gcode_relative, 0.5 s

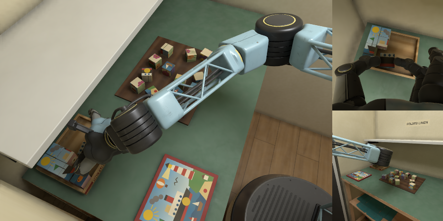R 823 362 101, 60 22 -77, 35 -94 1, 32, tips 0 -29 158, 30 111 167, 0 26 160, -30 111 168. Camera 482 459 738, 29 -45 -84, -83 -56 1

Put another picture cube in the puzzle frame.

G91 G1 X17.2 Y23.8 Z-0.4 A0.3 B0.0 C-8.0 S17.0
